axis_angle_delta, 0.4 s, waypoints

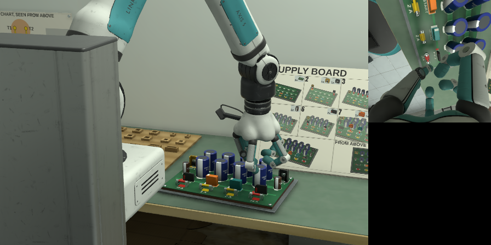R 480 -205 94, 12 3 -99, 35 -94 1, 20, tips 0 0 146, 25 -8 108, 16 22 108, -16 22 108, -26 -8 108. Base. Camera -782 -509 607, 89 34 -30, 35 -94 -1

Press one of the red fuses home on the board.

position: 0.2 -0.5 -2.5; rotation: 0.53 0.12 -0.84 23.5; gripper: 2.0; thumb: 0.0 0.1 0.0; index: 0.0 0.0 0.1; middle: 0.1 0.0 0.0; ring: 0.0 0.0 0.0; little: 0.0 0.0 0.1
base: 0.0 0.0 0.0
